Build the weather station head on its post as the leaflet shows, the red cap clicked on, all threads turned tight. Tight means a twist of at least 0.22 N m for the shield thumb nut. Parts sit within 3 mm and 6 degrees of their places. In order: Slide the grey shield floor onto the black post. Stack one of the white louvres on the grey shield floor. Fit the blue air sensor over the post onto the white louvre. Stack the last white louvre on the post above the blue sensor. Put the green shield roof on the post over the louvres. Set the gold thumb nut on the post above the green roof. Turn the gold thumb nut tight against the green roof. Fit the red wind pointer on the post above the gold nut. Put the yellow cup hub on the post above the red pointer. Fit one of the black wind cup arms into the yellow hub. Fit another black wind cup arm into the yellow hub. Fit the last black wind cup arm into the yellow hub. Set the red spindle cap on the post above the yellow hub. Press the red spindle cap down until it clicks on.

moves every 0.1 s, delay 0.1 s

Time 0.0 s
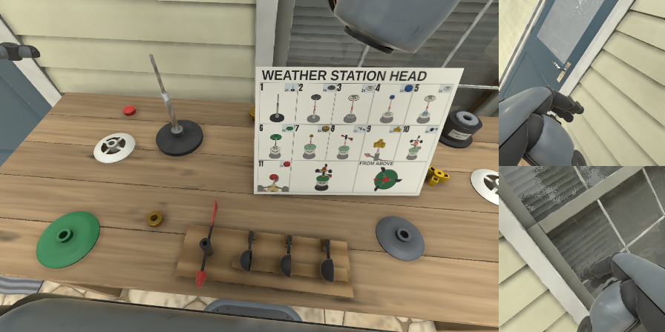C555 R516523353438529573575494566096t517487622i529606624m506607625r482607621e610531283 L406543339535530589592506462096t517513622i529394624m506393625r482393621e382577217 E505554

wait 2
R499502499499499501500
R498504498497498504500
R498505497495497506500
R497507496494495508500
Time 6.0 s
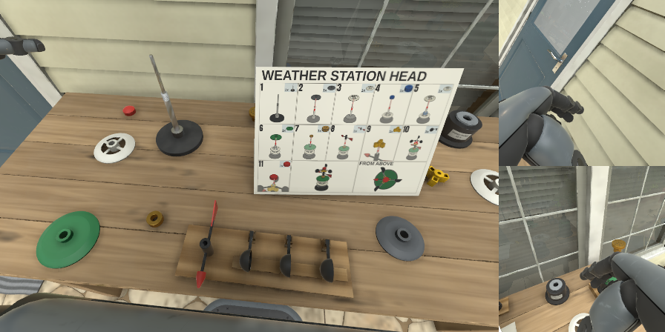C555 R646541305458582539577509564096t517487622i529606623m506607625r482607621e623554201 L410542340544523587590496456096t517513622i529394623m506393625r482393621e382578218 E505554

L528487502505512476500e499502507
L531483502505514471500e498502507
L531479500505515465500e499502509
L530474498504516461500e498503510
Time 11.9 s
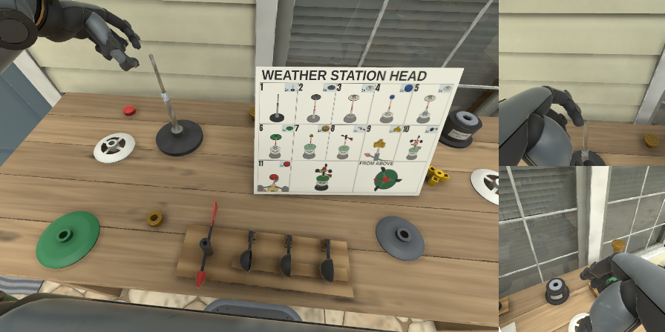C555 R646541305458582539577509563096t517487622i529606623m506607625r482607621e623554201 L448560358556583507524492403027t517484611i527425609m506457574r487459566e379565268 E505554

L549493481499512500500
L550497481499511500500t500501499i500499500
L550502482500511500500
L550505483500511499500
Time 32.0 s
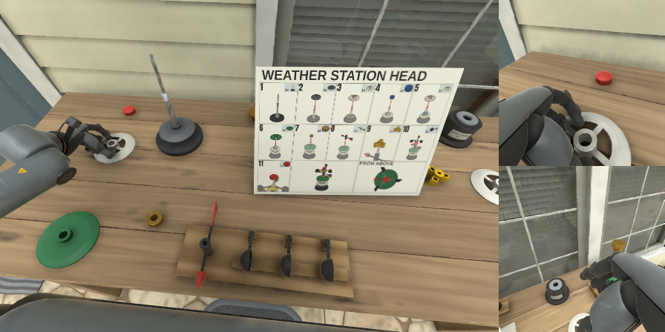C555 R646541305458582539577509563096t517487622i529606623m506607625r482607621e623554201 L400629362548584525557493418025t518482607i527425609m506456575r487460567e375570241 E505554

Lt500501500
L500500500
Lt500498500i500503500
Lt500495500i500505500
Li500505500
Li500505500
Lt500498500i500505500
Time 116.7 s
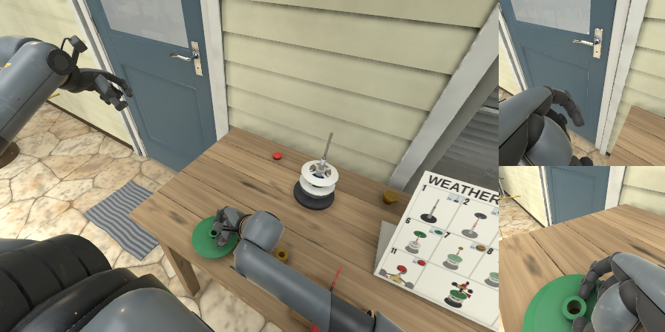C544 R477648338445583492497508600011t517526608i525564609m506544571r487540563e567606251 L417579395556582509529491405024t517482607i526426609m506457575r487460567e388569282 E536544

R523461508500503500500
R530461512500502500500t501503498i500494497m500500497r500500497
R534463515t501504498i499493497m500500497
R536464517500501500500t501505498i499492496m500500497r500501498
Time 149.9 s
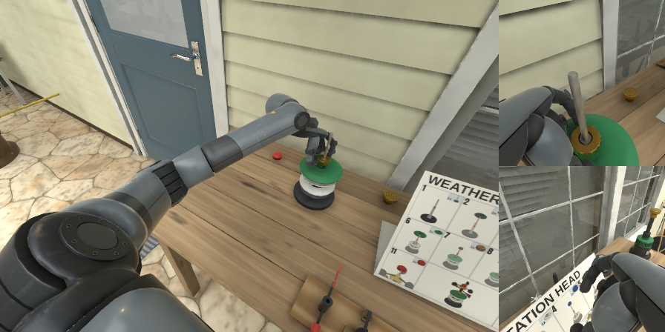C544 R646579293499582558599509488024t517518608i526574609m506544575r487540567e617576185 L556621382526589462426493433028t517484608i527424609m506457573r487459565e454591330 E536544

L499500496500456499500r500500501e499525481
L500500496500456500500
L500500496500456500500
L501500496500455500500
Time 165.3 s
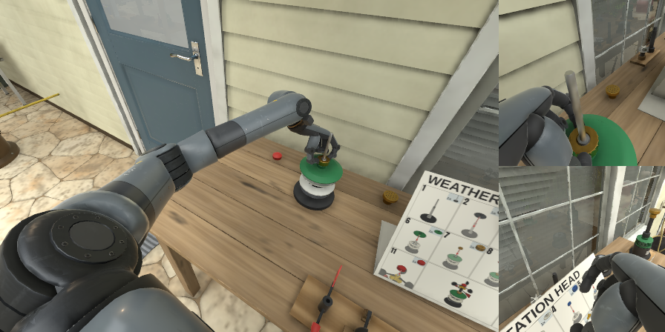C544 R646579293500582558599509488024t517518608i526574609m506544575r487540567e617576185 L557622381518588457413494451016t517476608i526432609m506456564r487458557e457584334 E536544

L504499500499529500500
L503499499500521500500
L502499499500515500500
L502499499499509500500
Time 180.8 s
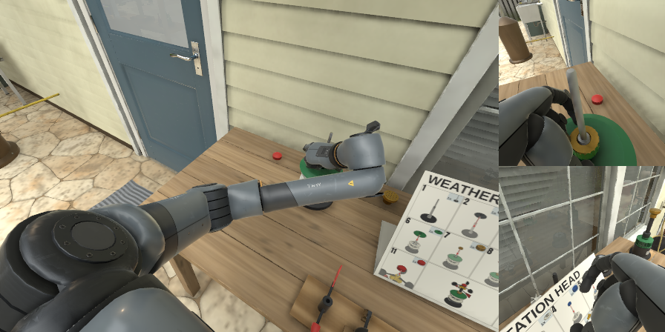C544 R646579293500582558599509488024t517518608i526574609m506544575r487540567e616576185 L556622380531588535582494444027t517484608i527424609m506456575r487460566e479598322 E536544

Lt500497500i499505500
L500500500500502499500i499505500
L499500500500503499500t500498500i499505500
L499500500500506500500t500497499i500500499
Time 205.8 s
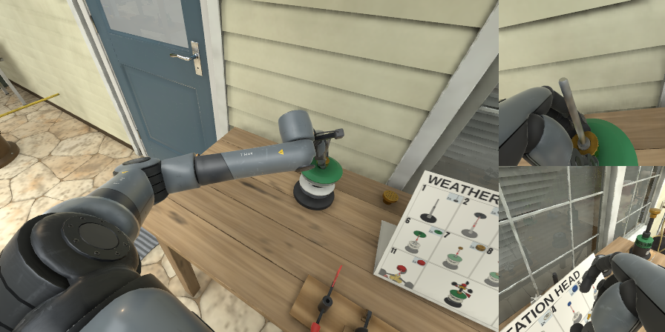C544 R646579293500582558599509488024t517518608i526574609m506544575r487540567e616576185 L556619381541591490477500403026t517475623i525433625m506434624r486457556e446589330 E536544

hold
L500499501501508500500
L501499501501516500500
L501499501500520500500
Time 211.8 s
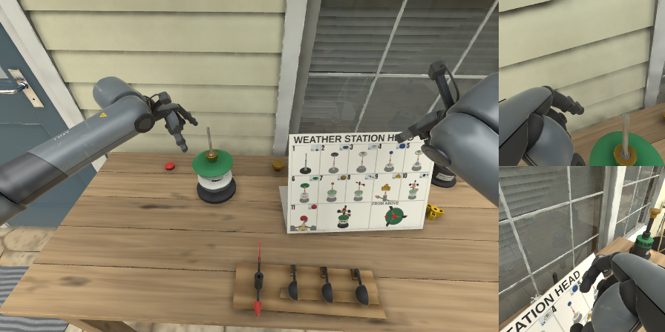C544 R592579359470582549591509541024t517518608i526574609m506544575r487540567e623576251 L456600388542591501501501400070t517512622i529395624m506456577r487460566e391573285 E505544

Lm500500499
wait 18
L502504486499506500500t500490502i500502501
L505509470499512499500t500485502i499508501
L508511458499515498500t500482502i499511501
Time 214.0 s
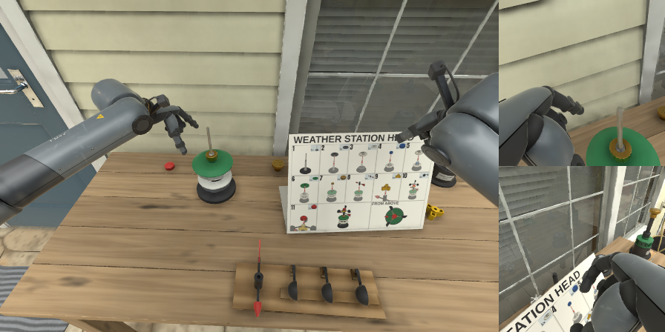C544 R592579359470582549591509541024t517518608i526574609m506544575r487540567e622576251 L456602384541591498495500400066t517508623i529396624m506456575r487459566e390573284 E505544

L510510453498517498500t500486500i499512500
L516511452498518499500t500488500i499511500
L522512454498518499500t500487500i499512500
L528514457497518499500i499512500e495499491
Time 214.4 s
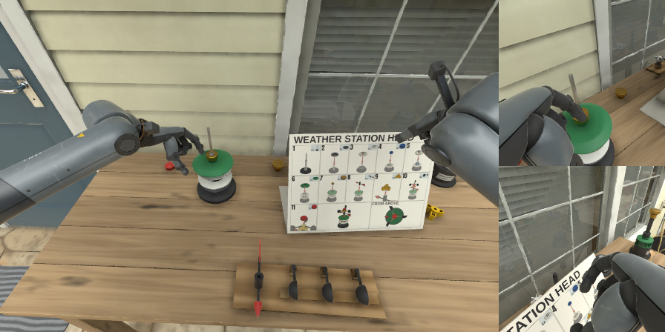C544 R592579359470582549591509541024t517518608i526574609m506544575r487540567e623576252 L462606364541590486470499404040t517490624i527411625m506456575r487459566e384572274 E505544

L531515459497518498500i499512500
L533517462497518498500t500498500i500505500
L533518463498518499500i500505500
L532518465498519500500t500499500i500503500
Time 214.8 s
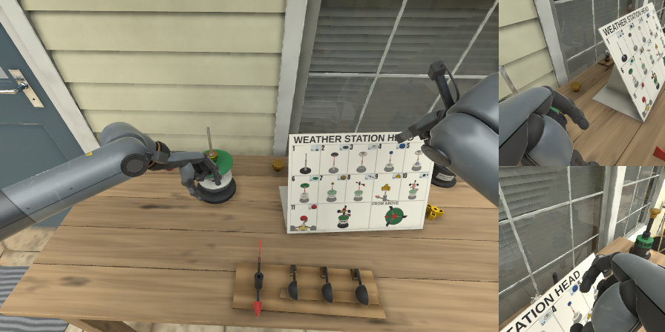C544 R592579359470582549591509541024t517518608i526574609m506544575r487540567e623576251 L473612348538589474449496414026t517482624i526423625m506456575r487459566e383573272 E505544

L531517465497519500500i500504500
L531516464498519499500t501487498i499515497m500500498r500500498
L532515463498518499500t500496499i500504499m500500499r500501500
L532514463498517500500t500501500i500497500m500500501r500500501
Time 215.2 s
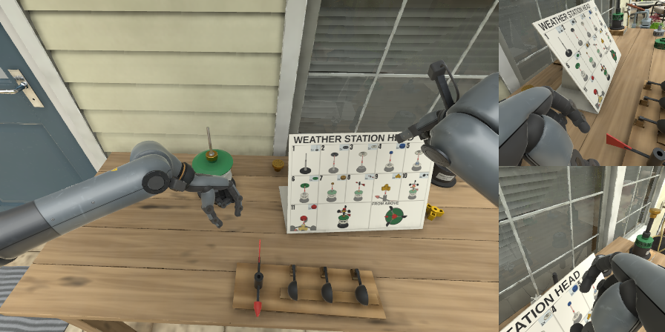C544 R592579359470582549591509540024t517518608i526574609m506544575r487540567e623576251 L489621330528587460424495435016t517477623i525433624m506456574r487459566e387579275 E505544

L531515465498517500500m500500501
L529519471498516500500
L523523479498514500500
L515523487498509500500
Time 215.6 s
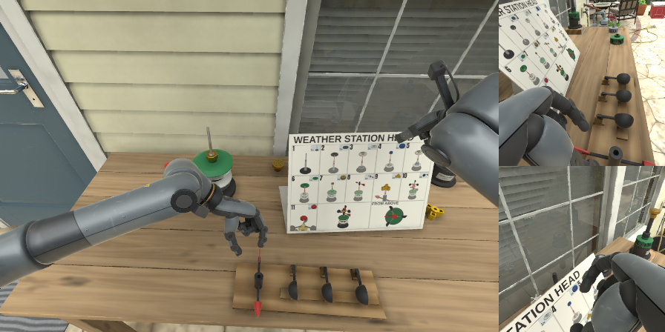C544 R592579359470582549591509540024t517518608i526574609m506544575r487540567e623576252 L501628316517586452411493455023t517480624i526426625m506456575r487460567e394587280 E505544

R500500500 L507520493499505500500
L502511498
hold
L500500500
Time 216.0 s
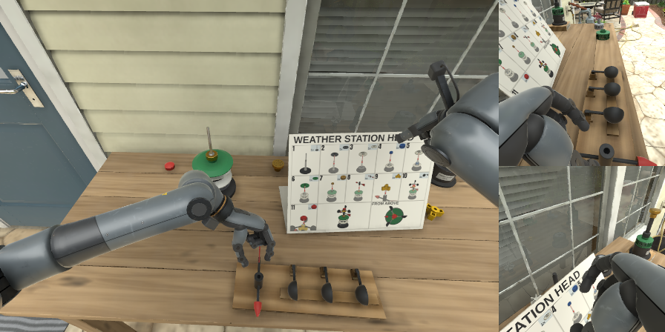C544 R592579359470582549591509541024t517518608i526574609m506544575r487540567e623576251 L504635313513586450408492462023t517481624i526426625m506456575r487459567e398591282 E505544

hold
L500501499t500498500i500502500
L501505493t500495500r500500499
L503510486t500487498i499510498m500500498r500500498
L503514484t500498500i500501500m500499500r500501500
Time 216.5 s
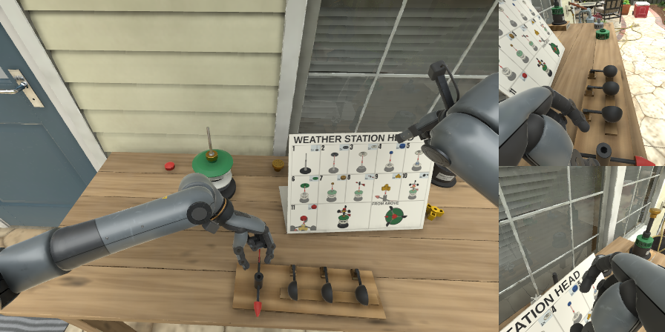C544 R592579359470582549591509541024t517518608i526574609m506544575r487540567e623576251 L504636312514586450408492462021t517479624i526428625m506456575r487459567e398591281 E505544

L503516487t500503500m500500501r500500501
L501515492m500500501r500500501
L500511496
L500506499
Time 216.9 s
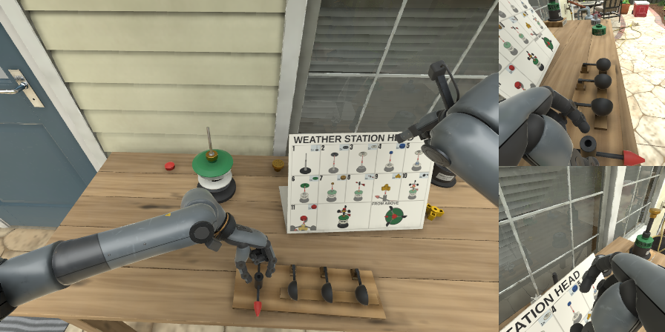C544 R592579359470582549591509541024t517518608i526574609m506544575r487540567e623576251 L506643307514586450408492461019t517478623i526429625m506456575r487460567e398594278 E505544

hold
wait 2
Lt500495500i500504500
hold
Lt500495500
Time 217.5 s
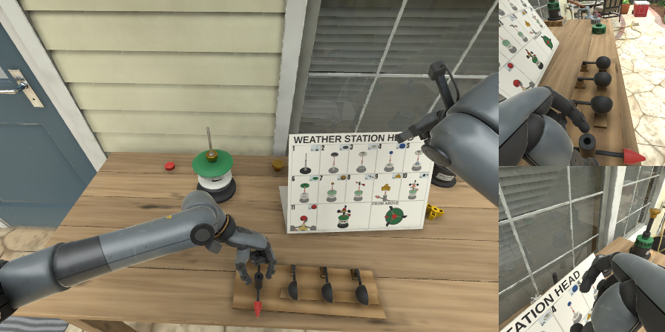C544 R592579359470582549591509541024t517518608i526574609m506544575r487540567e623576251 L506644306514586450408492461019t517478623i526429625m506456575r487460567e398595278 E505544

Lt500496500i500504500
Lt500497500
Lt500497500i500504500
Lt500497500i500504500
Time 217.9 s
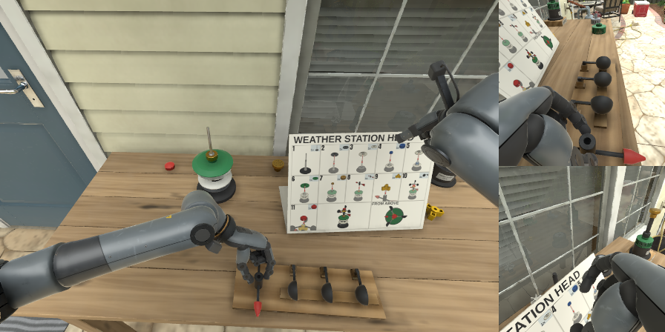C544 R592579359470582549591509541024t517518608i526574609m506544575r487540567e623576251 L506644306514586450408492461010t517472623i525434625m506456575r487460567e398595278 E505544

Lt500496500i500504500
Lt500501500i500499500
Lt501494498i500506498m500500499r500500499
Lt501488496i499512495m500500497r500500497
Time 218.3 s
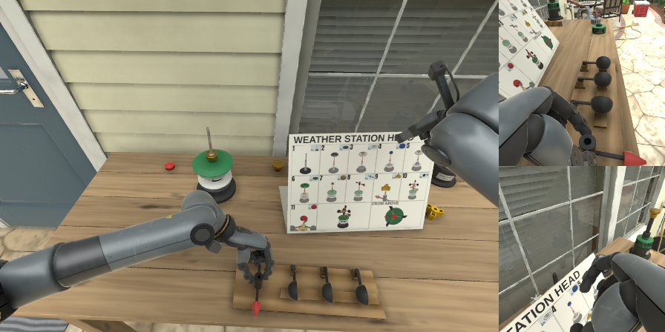C544 R592579359470582549591509541024t517518608i526574609m506544575r487540567e623576251 L506644306514586450408492461007t517470624i525437625m506456575r487460567e398595278 E505544

Lt502483495i499517494
Lm500500497r500500497
Lm500500497r500500497
Lm500500497r500500497
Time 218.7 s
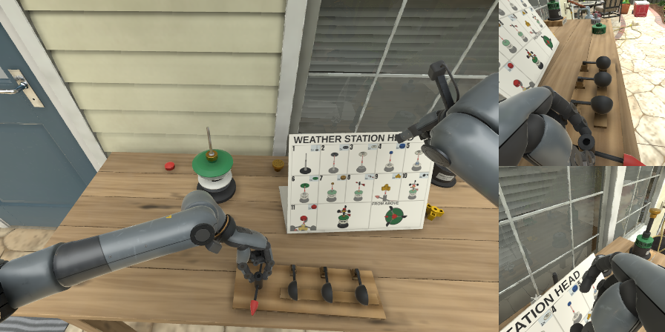C544 R592579359470582549591509541024t517518608i526574609m506544575r487540567e623576251 L506644306514586450408492461005t516468623i525438624m506456572r487460564e398595278 E505544

Lm500500497r500500497
Lm500500497r500500497
L500498500
L500495500m500500497r500499497
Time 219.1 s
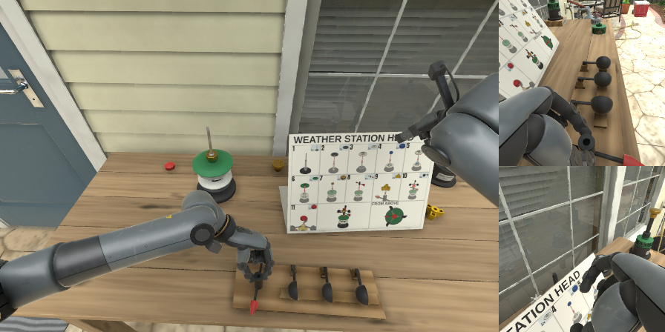C544 R592579359470582549591509541024t517518608i526574609m506544575r487540567e623576251 L506644306514586450408492461005t515468623i525439624m506456568r487460560e398595278 E505544

L500492500
L500490499t505484495m500500497
L500485500m500499498r500499499
L500477500500499500500
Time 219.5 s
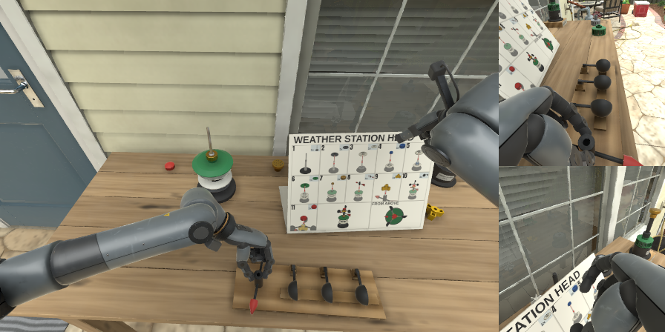C544 R592579359470582549591509541024t517518608i526574609m506544575r487540567e623576251 L506641306514586450408492461005t515468623i525439624m506456565r487459557e398594278 E505544

L499468503500497500500
L495462509500494500500
L490460517500491500500
L485462527499488500500
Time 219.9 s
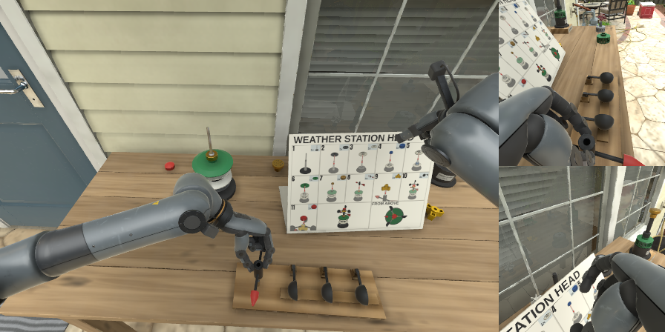C544 R592579359470582549591509541024t517518608i526574609m506544575r487540567e623576251 L505628308516586451410493457005t516468623i525438624m506455564r487458557e395589280 E505544

L482465534499487500500
L481468537500487500500e491479503
L481469538500486500500
L480468539500486500500
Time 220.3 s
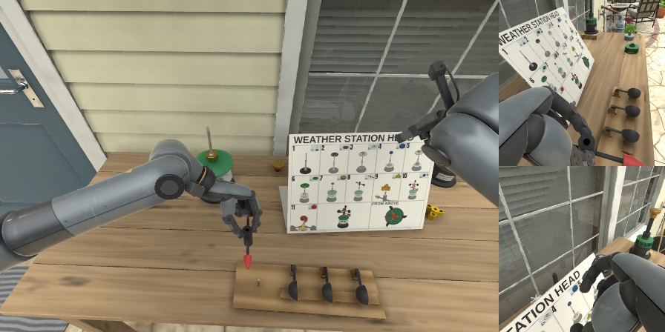C544 R592579359470582549591509541024t517518608i526574609m506544575r487540567e623576251 L499614320524586454418492443005t516468623i525438624m506455564r487458557e391581280 E505544

L480468538500485500500
L480468538500484500500
L480468537500484501500
L481467537500483500500
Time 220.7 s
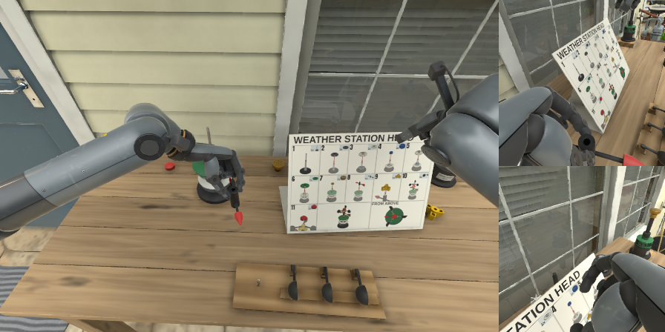C544 R592579359470582549591509541024t517518608i526574609m506544575r487540567e623576251 L490601337533586460433492426005t516468623i525438624m506455564r487458557e389574282 E505544

L482468539501483500500
L482470539501484500500
L482471540500486500500
L483472542500487500500
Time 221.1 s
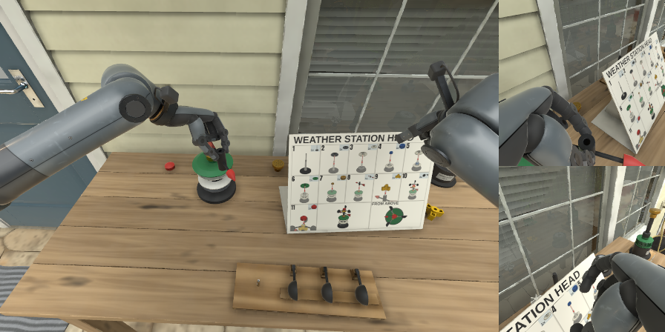C544 R592579359470582549591509541024t517518608i526574609m506544575r487540567e623576251 L481585356543586471456492411005t516468623i525438624m506455564r487458557e389568285 E505544

L484474542500488501500
L484476542501490501500
L486481538501491500500
L488487532501492500500
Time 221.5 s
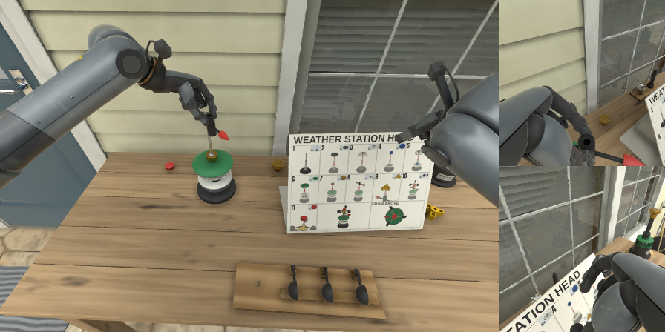C544 R592579359470582549591509540024t517518608i526574609m506544575r487540567e623576251 L474574374547586479472492404005t516468623i525438624m506455564r487458557e394563292 E505544

L491496525501492500500
L493507520500492500500
L496515513500493500500t506484495r500499500
L498519507
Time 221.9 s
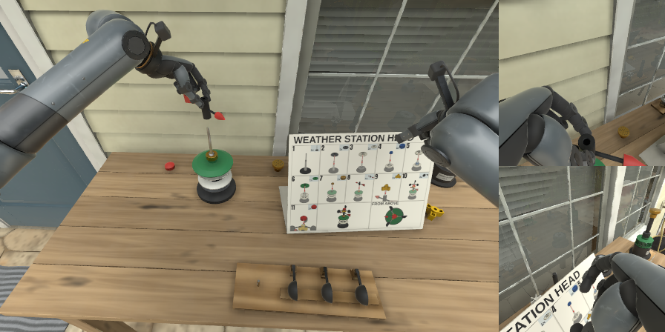C544 R592579359470582549591509540024t517518608i526574609m506544575r487540567e623576251 L470572386549585484483491402005t516468623i525438624m506455564r487458557e398562297 E505544

L499517502
L500507500501499500500
L500501499
hold
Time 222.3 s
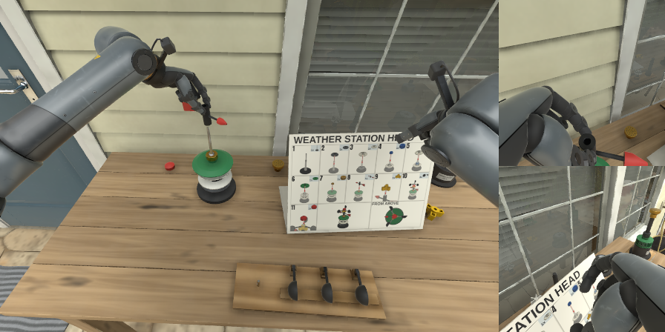C544 R592579359470582549591509541024t517518608i526574609m506544575r487540567e623576251 L470578388550586487487492401006t518469623i525438624m506455564r486457557e398565296 E505544

hold
hold
L500502500500500501500
L499504500501500502500e499498500
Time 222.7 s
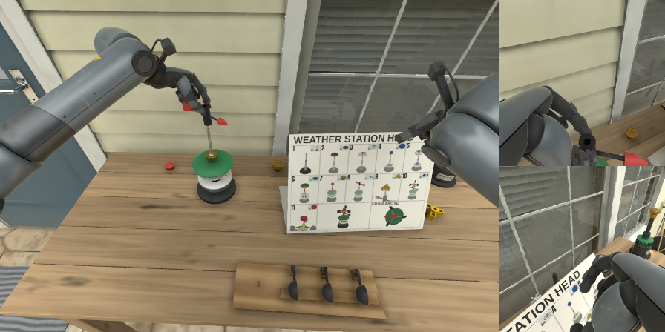C544 R592579359470582549591509541024t517518608i526574609m506544575r487540567e623576251 L470578388550586487488492401006t518469623i525438624m506455564r486457557e398565296 E505544

L500505500501500502500e498497499
L500504500
Lt503484495
L499501500
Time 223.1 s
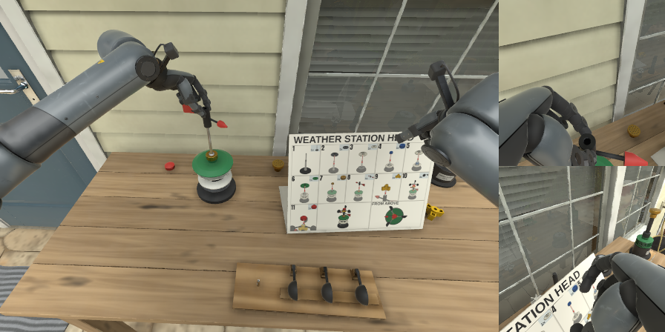C544 R592579359470582549591509541024t517518608i526574609m506544575r487540567e623576251 L469580388548587488488493401006t518469623i525438624m506455564r486457557e398564296 E505544

hold
hold
L500501499500499501500
L500503499500498501500
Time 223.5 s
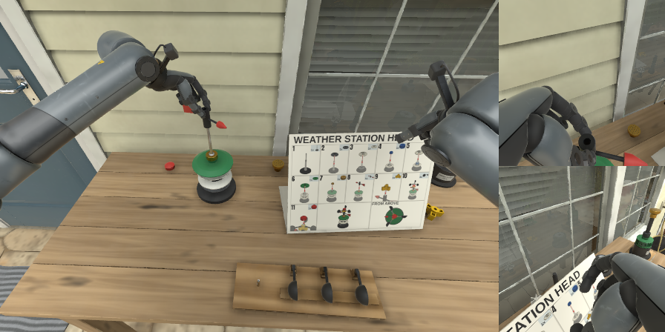C544 R592579359470582549591509541024t517518608i526574609m506544575r487540567e623576251 L469580388548587488488493401006t517469623i525438624m506455564r486457557e398564296 E505544

L500504499
L500504500
L500503500
L500503500
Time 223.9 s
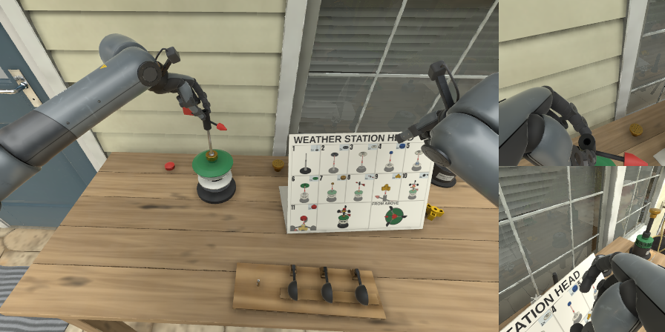C544 R592579359470582549591509541024t517518608i526574609m506544575r487540567e623576251 L469582388547587488490493401006t517469623i525438624m506455564r486457557e397565295 E505544

hold
hold
hold
L500505499
L500511499
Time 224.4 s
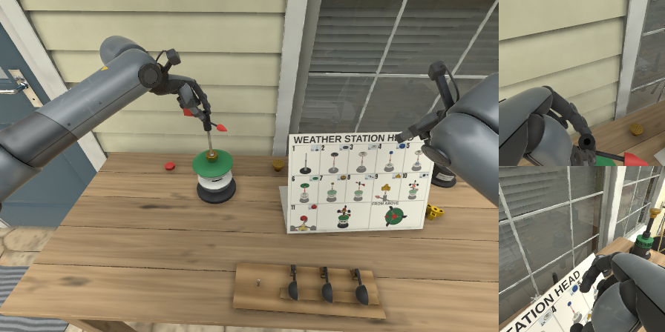C544 R592579359470582549591509541024t517518608i526574609m506544575r487540567e623576251 L469583388547587488490493401006t517469623i525438624m506455564r486457557e397565295 E505544

L500519500
L500526500
L500530500
L500530500
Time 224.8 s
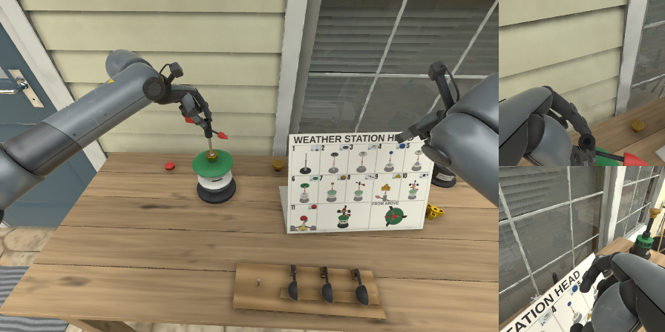C544 R592579359470582549591509541024t517518608i526574609m506544575r487540567e623576251 L469590388547587488489493401006t517469623i525438624m506455564r486457557e397568294 E505544

L500525500
L500520499
L500513499
L500508500
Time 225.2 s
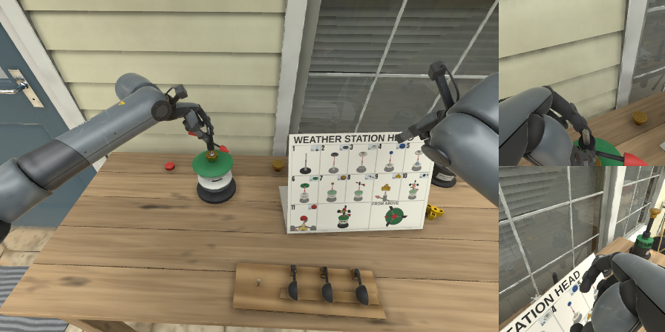C544 R592579359470582549591509541024t517518608i526574609m506544575r487540567e623576251 L469601388548587488489493401006t517469623i525438624m506455564r486457557e397573292 E505544

L500505500
L500504499
L500503499
L500501500
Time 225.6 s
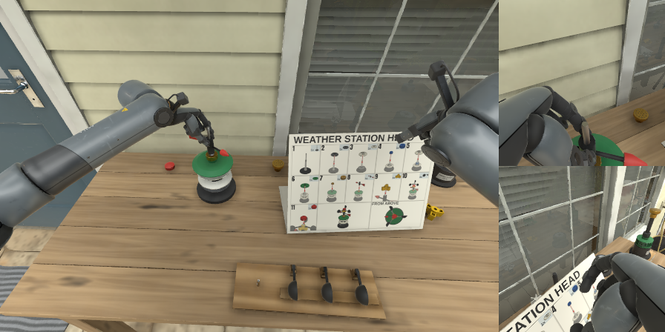C544 R592579359470582549591509541024t517518608i526574609m506544575r487540567e623576251 L469605388547587489490493401005t517468623i525438624m506455564r486457557e397574292 E505544

hold
hold
Ri500501502
Rt500496507i501507509
Rt499485514i501519515
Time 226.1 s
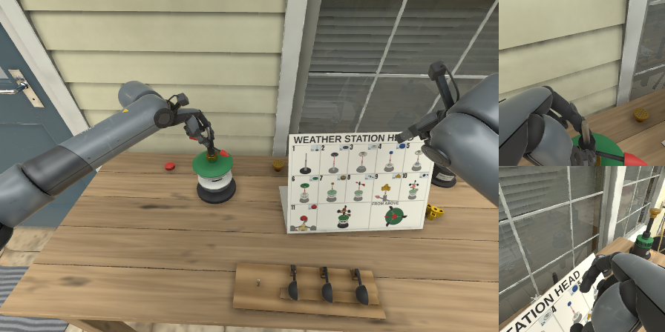C544 R592579359470582549591509541024t517518608i526574609m506544575r487540567e623576251 L469605388547587489490493401005t517468623i525438624m506455564r486457557e397574292 E505544

Rt500474513i502525512
Rt500475507i502519506
hold
Ri500505499
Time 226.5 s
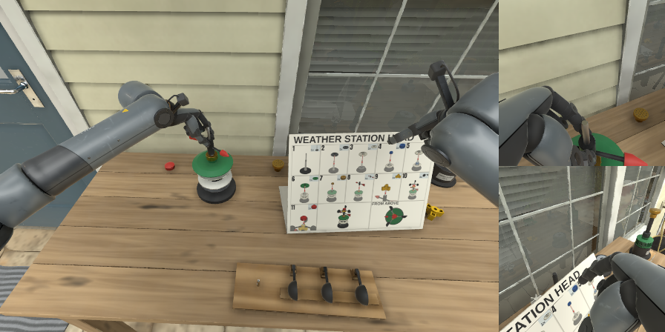C544 R592579359470582549591509541060t517495623i528600625m506544575r487540567e623576251 L469605388547587488490493401005t517468623i525438624m506455564r486457557e397574292 E505544

Rt500497499
hold
Rt500498500
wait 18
Rt500509502i500497501 Lt503488497i499512496
Rt500515502i499492501 Lt501496499i500504499
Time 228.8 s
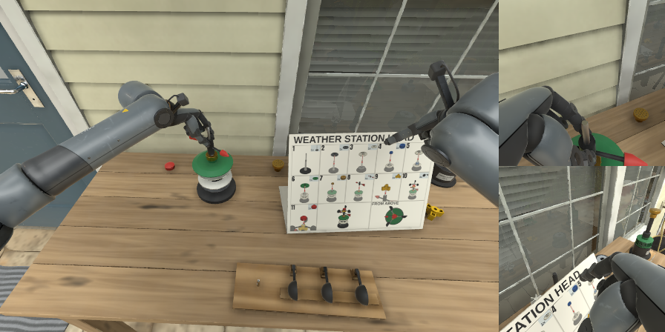C544 R592579359470582549591509541070t517487622i529604624m506544575r487540567e623576251 L469605388547587489490493401005t517468623i525438624m506455564r486457557e397574292 E505544

Rt500517501i499489500 Lt500501500i500499500
Rt500513500i499489499 Lt500501500i500499500
Rt500510500i499491499 Lt500502500i500498500
Lt500502500i500498500
